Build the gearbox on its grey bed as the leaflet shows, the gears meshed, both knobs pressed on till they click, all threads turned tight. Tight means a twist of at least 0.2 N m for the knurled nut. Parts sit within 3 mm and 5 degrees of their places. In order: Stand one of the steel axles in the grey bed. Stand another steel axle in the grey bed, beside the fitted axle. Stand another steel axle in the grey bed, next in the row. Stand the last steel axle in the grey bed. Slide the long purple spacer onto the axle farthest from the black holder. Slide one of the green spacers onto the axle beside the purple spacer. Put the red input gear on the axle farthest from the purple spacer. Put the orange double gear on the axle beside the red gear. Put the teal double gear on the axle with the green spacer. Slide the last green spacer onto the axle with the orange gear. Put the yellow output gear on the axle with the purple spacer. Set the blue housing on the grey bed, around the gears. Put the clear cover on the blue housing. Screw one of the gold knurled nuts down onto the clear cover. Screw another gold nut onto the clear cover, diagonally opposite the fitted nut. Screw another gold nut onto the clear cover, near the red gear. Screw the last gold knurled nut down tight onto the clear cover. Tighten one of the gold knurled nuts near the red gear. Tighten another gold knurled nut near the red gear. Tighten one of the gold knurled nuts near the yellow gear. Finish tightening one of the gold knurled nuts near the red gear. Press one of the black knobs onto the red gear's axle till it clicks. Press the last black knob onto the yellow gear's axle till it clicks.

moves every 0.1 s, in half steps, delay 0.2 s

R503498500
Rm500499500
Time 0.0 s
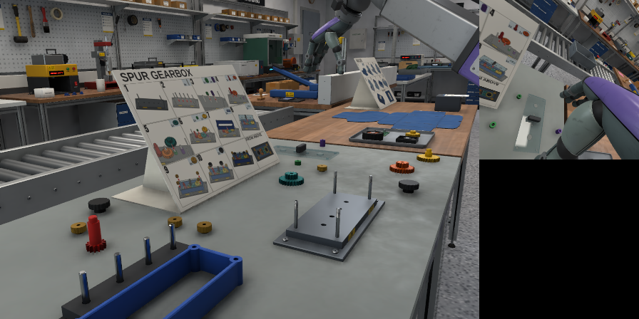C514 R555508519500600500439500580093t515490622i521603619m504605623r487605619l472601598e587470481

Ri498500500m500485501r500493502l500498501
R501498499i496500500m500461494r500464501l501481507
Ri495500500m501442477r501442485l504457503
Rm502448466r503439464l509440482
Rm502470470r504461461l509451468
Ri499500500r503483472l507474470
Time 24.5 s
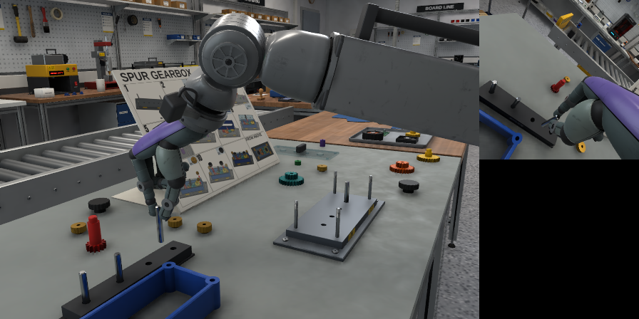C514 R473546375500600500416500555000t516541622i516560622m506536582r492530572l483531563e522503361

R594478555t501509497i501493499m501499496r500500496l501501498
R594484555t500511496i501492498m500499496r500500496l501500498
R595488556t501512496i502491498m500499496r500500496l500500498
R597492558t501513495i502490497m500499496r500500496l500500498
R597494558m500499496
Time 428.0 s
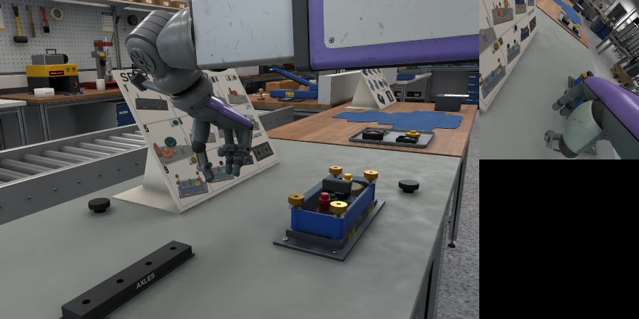C514 R490544409500600500575500566034t515523622i523572623m506572623r491531578l482532570e492492371

hold
R516486509500496500500
R537472519500490500500
R563470529500484500500
R579478539500480500500
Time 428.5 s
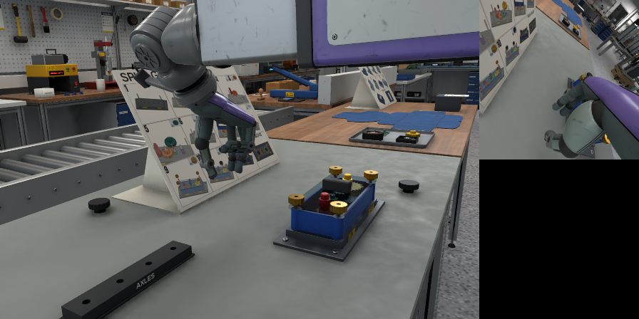C514 R493542410500600500573500568034t515523622i523572623m506572623r491531578l482532570e493492372

R589488546501476501500
R592494548501472501500
R590500547501472499500
R592504545501470499500
R589508546501472501500
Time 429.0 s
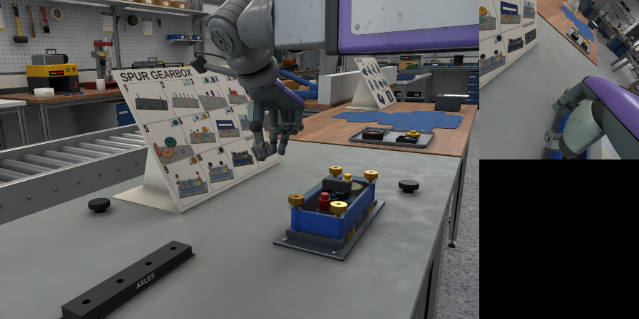C514 R514539421500600499557501582034t515523622i523572623m506572623r491531578l482532570e515488377

R589512546501472501500
R588520544501474499500
R582526542501476499500
R565534534503482500500
R545542523501488501500
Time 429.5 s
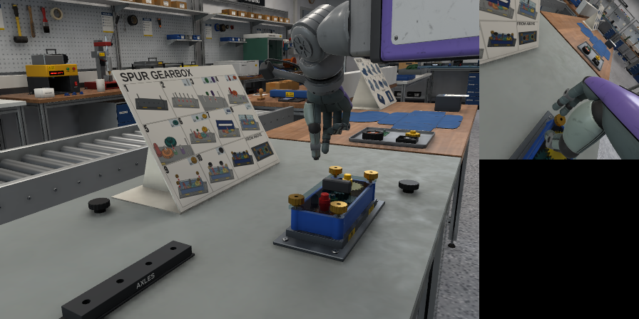C514 R537543433500600499534501594034t515523622i523572623m506572623r491531578l482532570e541490383

R523540511501494501500
R509532503501498499500
R503518500
hold
hold
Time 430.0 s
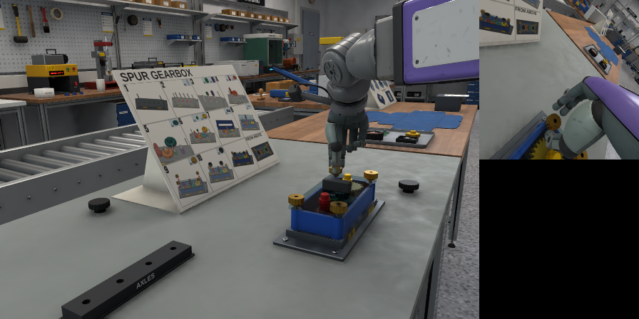C514 R546552438500600500526500596034t515523622i523572623m506572623r491531578l482532570e551498387

hold
hold
R500500500
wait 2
R500500500500502500500t501501500i500495499m500499500
R500500500500504500500t501505500i500492499m500496500
R500500500500506500500i500493500
R500500500500506500500i500497500m500496500
R500500500500506500500t500504500i500497500m500496500
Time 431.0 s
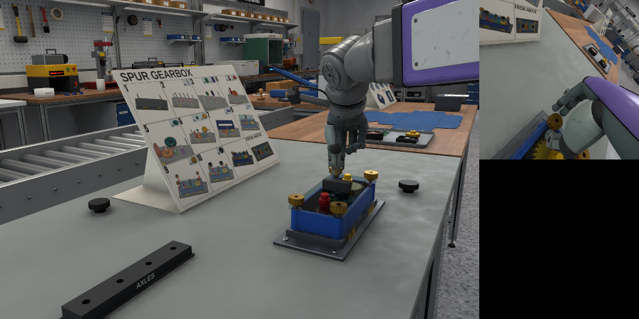C514 R545552438500600500528500596030t514524622i523568623m506571623r491531578l482532570e550499387

R501500501500506500500t500504500i500494499m500496500
R501500501500506500500t500504500i500494499m500496500
R501500499501506501500t500499500i500498500m501496500
R501500499501510501500t501500500i500501500m501496500
R500500500500516500500m500495500
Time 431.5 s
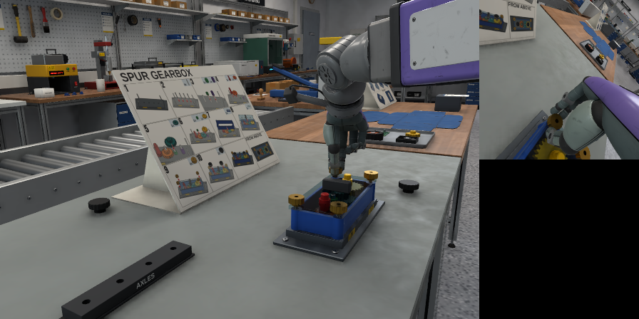C514 R545552438500600500533500594020t514528622i524562623m506564623r491531578l482532570e549499387

R500500500500524500500t502510498i499494499m499497499r500500498l501500499
R500500500500530500500t503520493i498489497m499493496r500499496l501499496
R501500499500532500500t504527489i498486496m499489494l502499496
R501500499499532499500t504522491i498489497m500490495r500499496l502499496
R501498499499530499500t505519493i498491497m500491496r500499496l502500496
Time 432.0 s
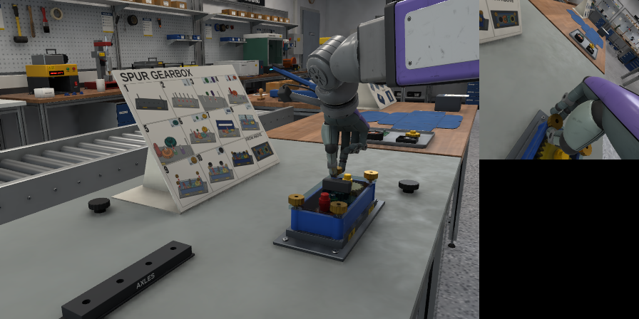C514 R545552438499600500549500587018t514529622i524561623m506562623r491531577l482532569e545499389

R503498500500530500500t507520493i498489497m500489495r500499496l501499496
R503498500500528500500t507523491i498488496m499487494r500499496l501499496
R501498499500526500500t508524490m499486494r500499496l500499496
R501500499500526500500i497489497r500499496
R501498499499526499500r500499496l500500498
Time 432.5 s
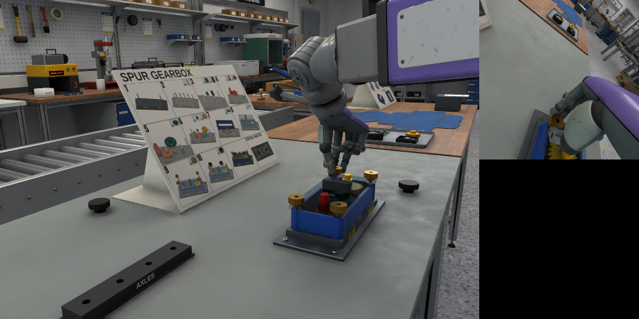C514 R545552438500600500571500570017t512530622i524560622m507563623r492529572l484530562e539499393

R501498499499526499500r500499496l500501498
R501498499500526500500
R503498497500526500500t509524490m498485493r500500496l500501499
R503498497500526500500
R503498497500526500500
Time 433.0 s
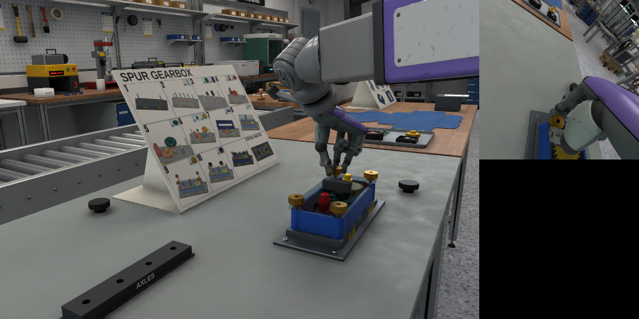C514 R545552438500600500586500551016t512531621i524559622m507563623r492528567l483531558e534499398

R503498497499526501500
R503498497499526501500
R503498497500526500500
R503498497500520500500
R503498497500512500500t511524491m500486494r500501498
